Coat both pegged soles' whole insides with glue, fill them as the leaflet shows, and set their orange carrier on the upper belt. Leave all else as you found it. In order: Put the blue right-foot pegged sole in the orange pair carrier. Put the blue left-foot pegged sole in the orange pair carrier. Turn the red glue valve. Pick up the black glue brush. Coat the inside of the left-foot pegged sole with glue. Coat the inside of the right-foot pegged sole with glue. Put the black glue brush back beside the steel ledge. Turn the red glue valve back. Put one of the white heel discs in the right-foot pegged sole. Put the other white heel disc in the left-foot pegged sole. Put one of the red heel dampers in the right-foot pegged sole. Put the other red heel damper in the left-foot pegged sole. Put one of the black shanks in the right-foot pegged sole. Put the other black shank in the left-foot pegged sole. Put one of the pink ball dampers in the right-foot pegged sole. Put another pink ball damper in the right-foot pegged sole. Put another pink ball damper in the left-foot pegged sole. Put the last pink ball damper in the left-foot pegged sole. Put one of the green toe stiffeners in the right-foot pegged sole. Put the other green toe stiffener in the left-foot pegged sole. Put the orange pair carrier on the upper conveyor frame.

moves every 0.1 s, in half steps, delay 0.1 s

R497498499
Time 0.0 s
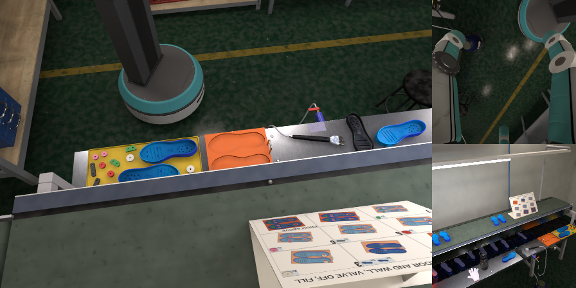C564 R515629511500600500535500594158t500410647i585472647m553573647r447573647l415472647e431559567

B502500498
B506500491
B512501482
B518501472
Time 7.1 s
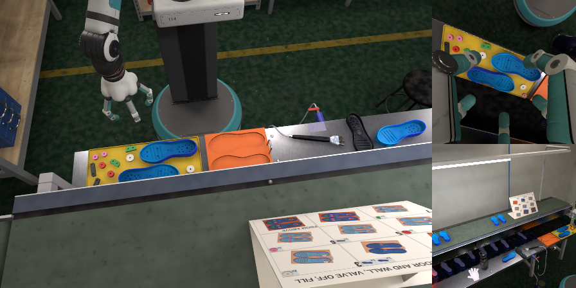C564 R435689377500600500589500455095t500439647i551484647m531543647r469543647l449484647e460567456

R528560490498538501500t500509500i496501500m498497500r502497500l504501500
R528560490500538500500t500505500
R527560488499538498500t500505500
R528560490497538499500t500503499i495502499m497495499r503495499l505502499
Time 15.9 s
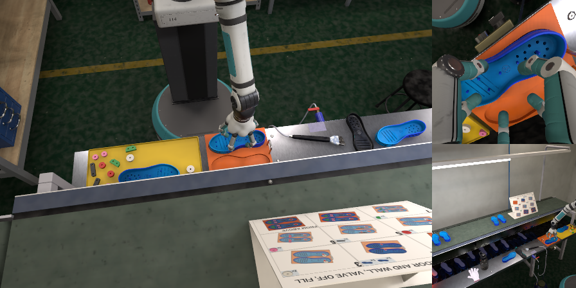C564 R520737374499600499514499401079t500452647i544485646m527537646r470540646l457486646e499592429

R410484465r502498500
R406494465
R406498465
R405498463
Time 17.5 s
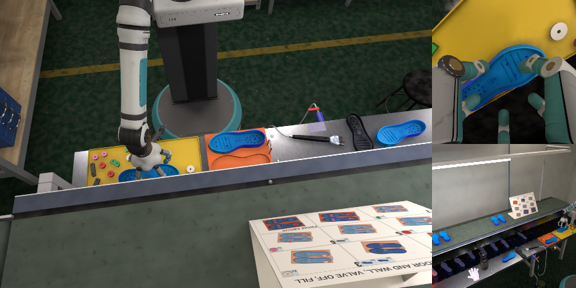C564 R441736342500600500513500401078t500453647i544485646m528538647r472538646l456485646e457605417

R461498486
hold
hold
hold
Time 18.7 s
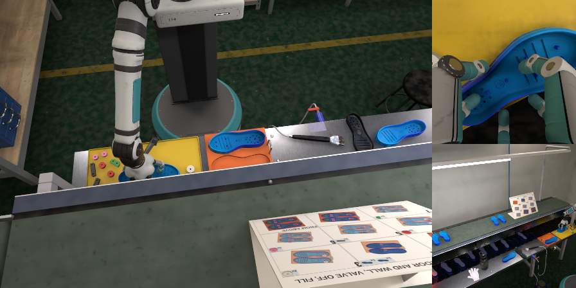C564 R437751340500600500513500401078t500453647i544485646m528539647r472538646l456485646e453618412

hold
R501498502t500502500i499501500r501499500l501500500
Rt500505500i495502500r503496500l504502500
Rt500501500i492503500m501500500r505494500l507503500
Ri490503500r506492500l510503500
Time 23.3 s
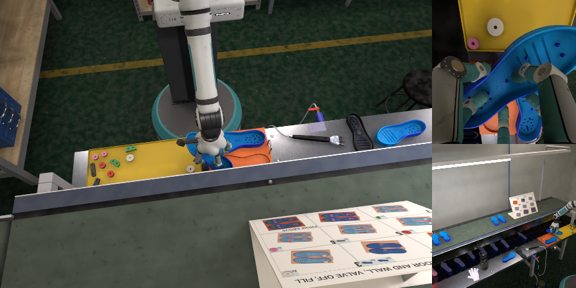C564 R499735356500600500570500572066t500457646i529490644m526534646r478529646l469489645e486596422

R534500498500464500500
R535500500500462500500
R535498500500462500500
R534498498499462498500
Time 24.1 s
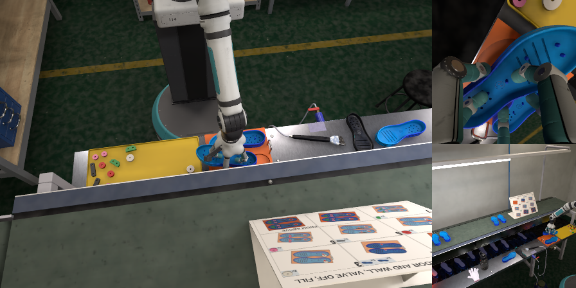C564 R515736355500600500516500599066t500457646i529490644m526534646r478529646l469489645e495600422

R536506497500462500500
R536510497499464498500
R537524499499478498500
R534534498m499498499r500496499
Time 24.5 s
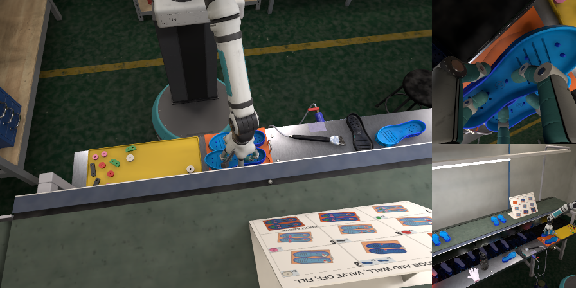C564 R524739354500600500490500599066t500457646i529490644m526534646r478529646l469489645e500604421

R522526499
R505506502
hold
hold
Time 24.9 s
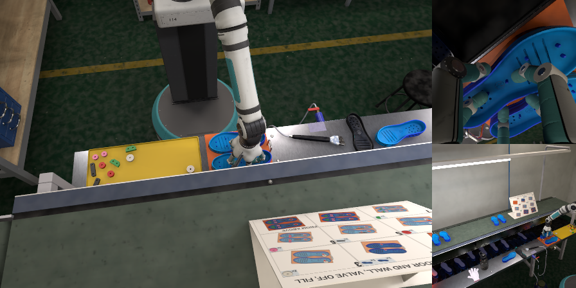C564 R528743354500600500489500599065t500457646i529490644m526534646r477529646l469489645e501607420

hold
hold
R497498499
hold
R496496500l502500499
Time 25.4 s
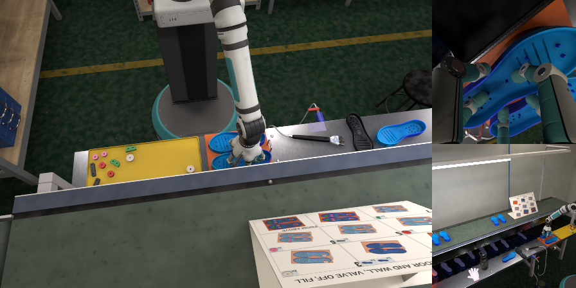C564 R528743354500600500489500599065t500457646i529490644m526534646r477529646l469489645e501607420

R496496502
hold
hold
R498500501
R499504503
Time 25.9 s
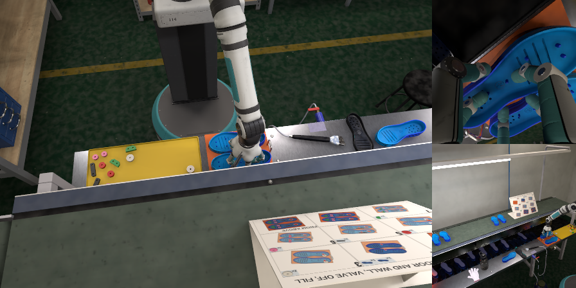C564 R527743353500600500489500599065t500457646i529490644m526534646r477529646l470488644e501607420

R499508503501502502500
R500510504
R500510504500502500500
R500510504500504500500
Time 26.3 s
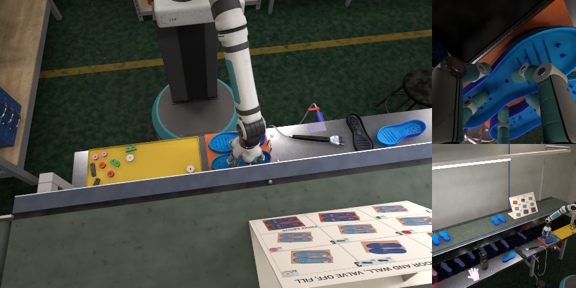C564 R528745354500600500490500599065t500457646i529490644m526534646r477529646l470488644e502609419

R499508503
R499508503m501497500r500495499l500501500
R498508501
R498508501
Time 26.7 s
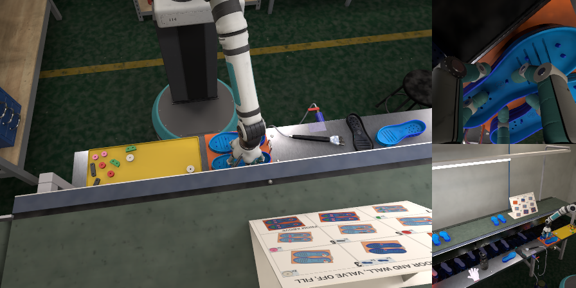C564 R528748354499600501491499600066t500457646i529490644m526534646r477529646l470489644e502611419

R496508502
R497510503
R499508503
R498504501
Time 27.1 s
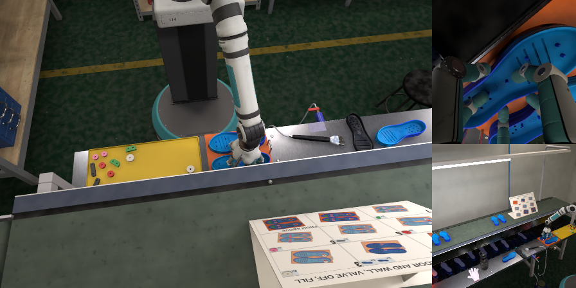C564 R528751354499600501491499600066t500457646i529490644m526534646r477529646l470489644e503612418

R498500501
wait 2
Rt500504499m500498499r500497499
Rt500501500m500499500r500499500
Rt500499500m500501500r499500500
Ri501500500m501501500r499500500l499500500
Rt500499500i502499500r499501500l498499500
Rt500499500m501501500r499501500
R498496501t500498500i502499500m502501500r498501500l497499500
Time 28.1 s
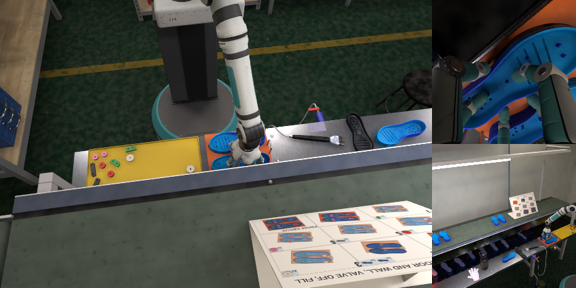C564 R528751354499600500491499600069t500456646i530490645m527535646r477531646l469488644e503613418

R498486501t500495500i504499500m504503500r496503500l496499500
R499468503t500501500i507498502m499500500r499501500l494499502
R506436508501502497500t500504500m497498500
R519414518505506496500m497498501
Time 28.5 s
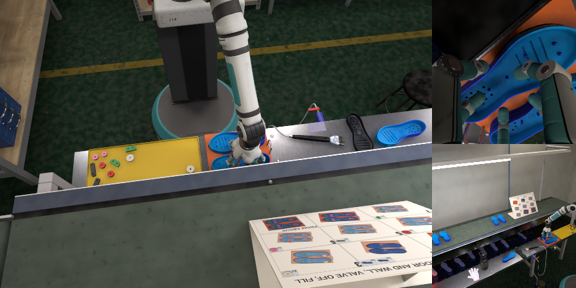C564 R528746354500600500492499600073t500454646i536488646m528537646r475533646l464487645e502610419

R539418535508512494500t500504501m497497501
R557440551512516493500t500501500i499501500m499499500r501499500l501501500
R571466558514518492500t500504499i494502499m496495499r505494499l506503499
R577486562516520491500t500501500i501500500m499498500r501500500l499500500
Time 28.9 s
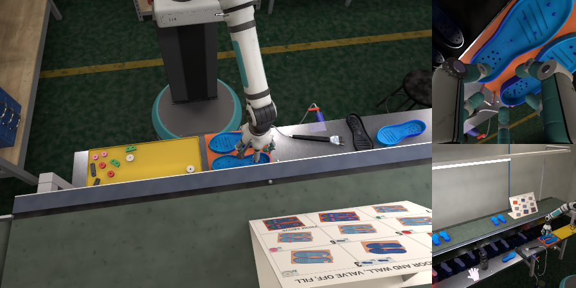C564 R540731364506600508503492600065t500459646i536488646m524533646r477531646l464488646e505598427

R578496564516520491500
R577498567516520491500r498503501
R577498567516520493500
R579498566516520493500l499500501
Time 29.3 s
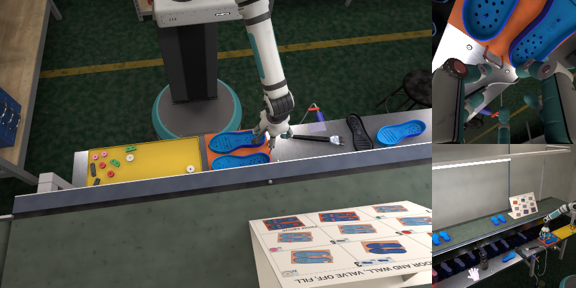C564 R558730378513598518517480597065t500459647i538488646m524532647r477533647l462487646e511598430

R579498566516518493500
R579498566516518493500
R579498566516520493500
R578498564517520495500
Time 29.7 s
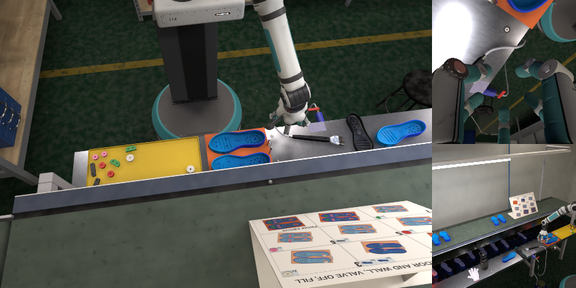C564 R576731393520594527530468590065t500459647i538487646m524532647r476533647l461487647e519600434

R578498564517518495500
R577500567519518494500
R577500567520518496500
R578504564518518496500
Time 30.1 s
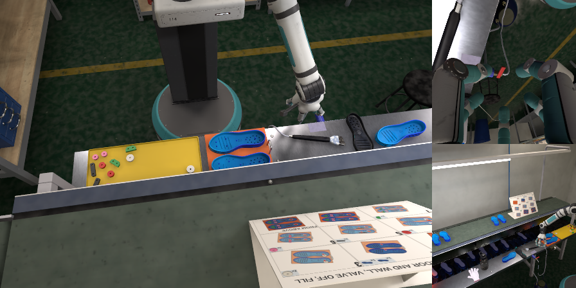C564 R594731407527589536540455580065t500459647i538487646m524532647r476533647l461487647e526603438

R573520562518518496500
R563538555518516496500
R542550536516514497500
R521550517512510497500
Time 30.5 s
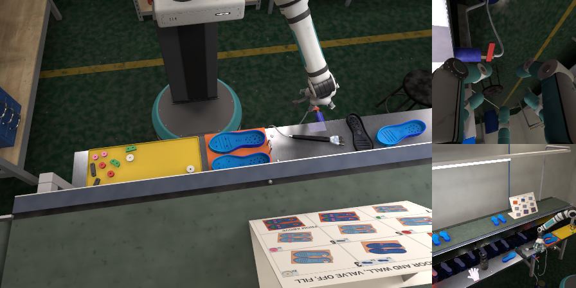C564 R607736418532584543548446569065t500459647i538487646m524532647r476533647l461487647e532610440

R505530507507506497500
hold
hold
hold
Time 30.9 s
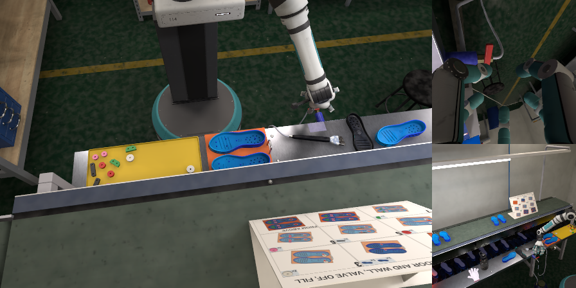C564 R609742419535582546550443565065t500459647i538487646m524532647r476533647l461487647e534617438

R498502501
R501526497
R503550497
R505556498
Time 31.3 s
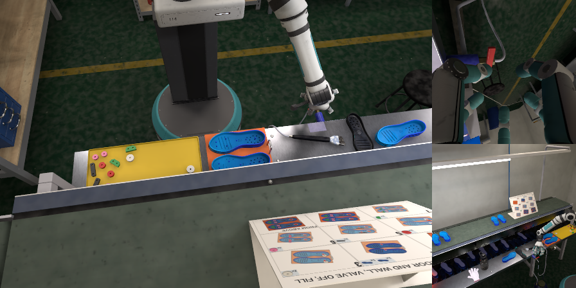C564 R609748419535582546550443565065t500459647i538487646m524532647r476533647l461487647e536622437

R504546500
R499526518
R494506536
R494498536
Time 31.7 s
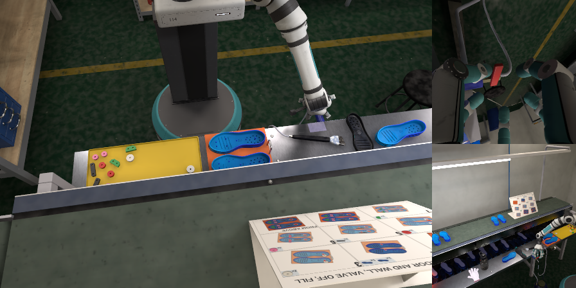C564 R610754421535582545550443565066t500457647i538487646m524532647r476533647l461487647e537626437

R495498533
R496502535t500506499
R495504539t500509499
R500504539t500511498
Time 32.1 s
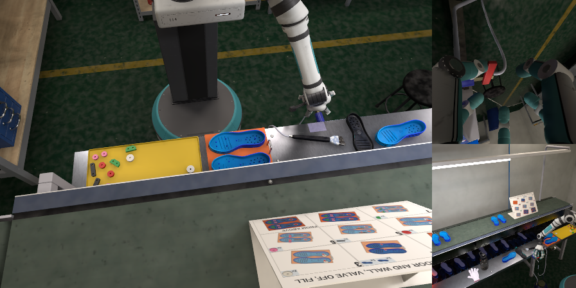C564 R610754424535583544549444567070t500451648i538487646m524532647r476533647l461487647e538623439

R504504540t500513498
R508504538t500515498
R512504536t500517497
R517504534t500519497
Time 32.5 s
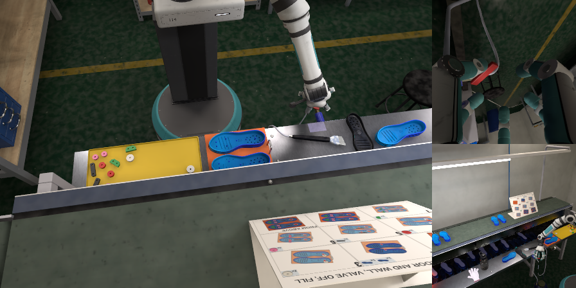C564 R611754428534583543550445567071t500450648i538487646m524532647r476533647l461487647e539622441

R520504531t500521496
R525504526t500522496
R528502523t500523495
R528500518t500524495
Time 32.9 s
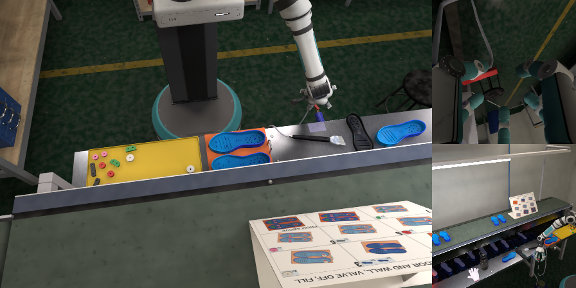C564 R614755432533583544551445566070t500451648i538487646m524532647r476533647l461487647e541624443

R523492512t500527494
R502486505t500528493
R484480503t500528492
R479466503t500528491
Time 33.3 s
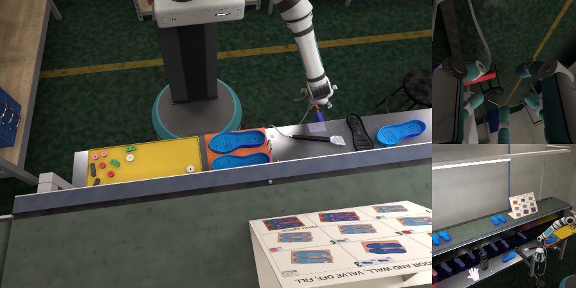C564 R614756432534582545551443565068t500455648i538487646m524532647r476533647l461487647e541624443

R483448501t500526490
R490426491497498499500
R492424482494496501500t500502499
R488438457484488503500t500485506
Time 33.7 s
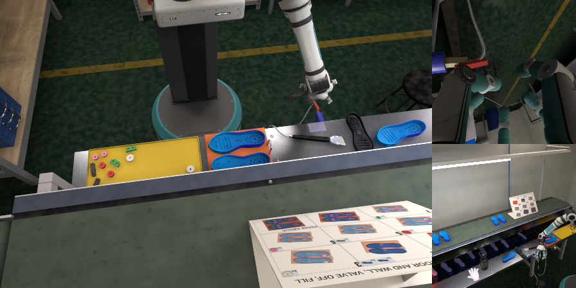C564 R611743431534583544549444567051t500480640i538487646m524532647r476533647l461487647e537613444

R481456436475482507500t500483506
R475476424471478508500t500486504
R475488419471476508500
R475498417472476510500
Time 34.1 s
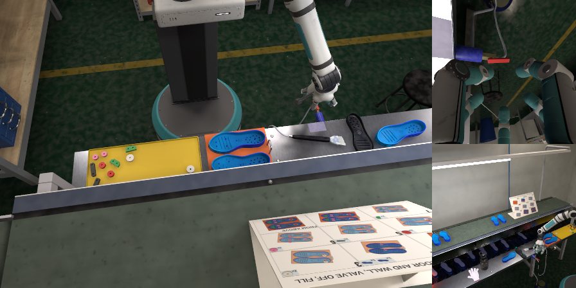C564 R606737415524592531540461583064t500461647i538488646m524532647r476533647l461488647e534609442

R473500418473476512500
R473500418473476512500
R475498419473476512500
R475500419473476514500
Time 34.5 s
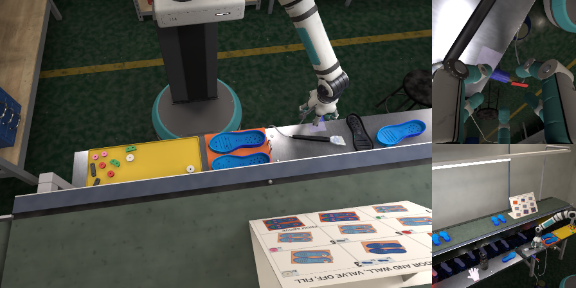C564 R600738396512598516526482595065t500460647i538488646m524532647r476533647l461488647e533612439

R474500420474476516500
R477500432478480514500
R484498448482484510500
R491498474
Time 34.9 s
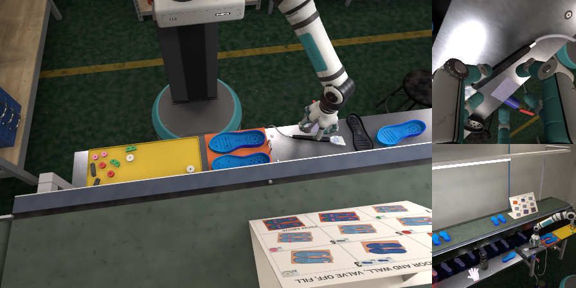C564 R596738382502600503514497599065t500460647i538488646m524532647r476533647l461487647e533616437

R495498493496498502500
hold
hold
hold
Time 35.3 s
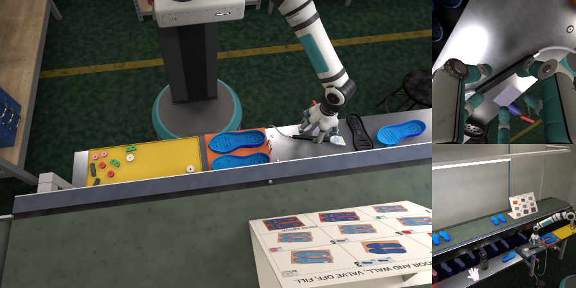C564 R596738379500600500512500599065t500460647i538488646m524532647r476533647l461487647e534617437

hold
R490522502
R484548503
R482566504
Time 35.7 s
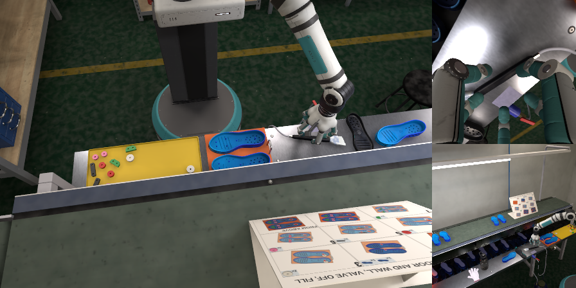C564 R594743379500600500512500599065t500460647i538488646m524532647r476533647l461487647e534620436

R486568504
R488554503
R495532502
R498512501
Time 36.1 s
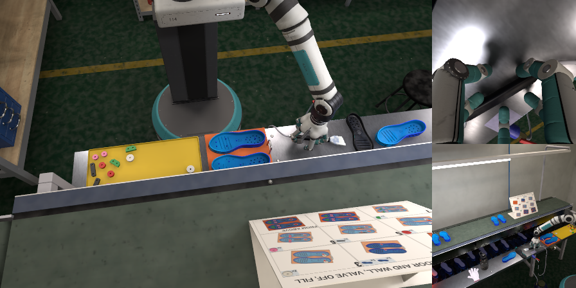C564 R592755380500600500512500599065t500460647i538488646m524532647r476533647l461488647e535627434

hold
hold
Rt500502500i499500500m499499500r501498500l502501500
Rt500506500i496501500m497496500r503495500l505502500
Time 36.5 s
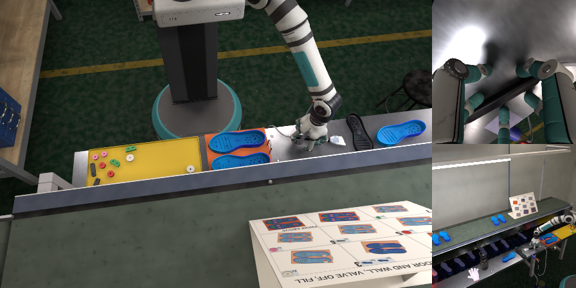C564 R592755380500600500512500599064t500460647i538488646m524532647r477533647l462488647e535627434

Rt500509500i492503500m494493500r505493500l509503500
Rt500510500i490503500m493491500r506491500l511503500
Rt500511500i489504500m493491500r507491500l511503500
Rt500505500i490503500m496494500r503496500l505502500
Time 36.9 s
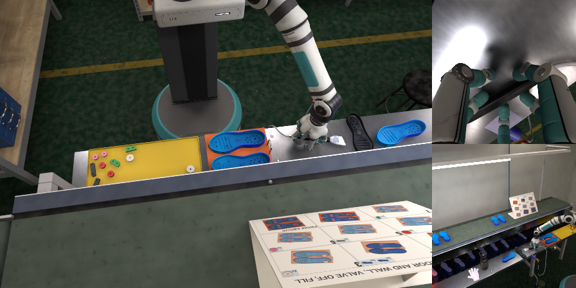C564 R593755379501600500512500599042t500472647i528491647m518524647r483524647l472491647e535627434

Rt500505500i495502500m497496500r500499500l506502500
Rt500502499i499501499m499499499r501498499l503501499
Rt500510495i488504493m491488493r509487493l515505493
Rt500517491i477508486m485479486r516477486l525509485
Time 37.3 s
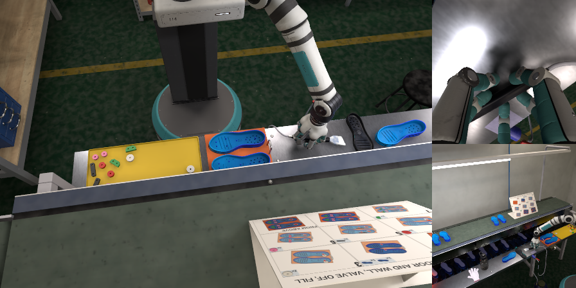C564 R592755380500600500512500599033t500479645i523491645m515521646r485522646l477491646e535627434

Rt500518490i475509484m483477483r517475483l526511483
Rt500510494i482510488m488481486r513479485l517512487
Rt500508495i485512489m490479486r510478485l515513488
Rt500509493i484512487m490477484r510476483l517514486
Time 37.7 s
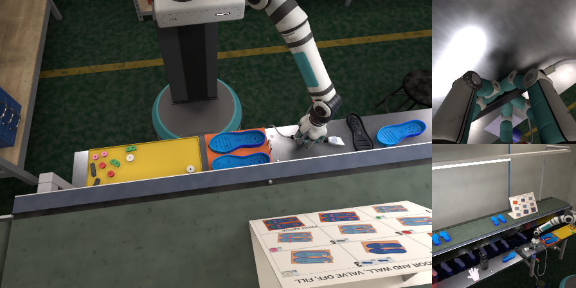C564 R592756380500600500512500599016t500489640i511490640m507517642r493517643l489489640e535628434

Rt500509494
Rm491477484
Ri485513488m491477484l516515487
Rr509476483
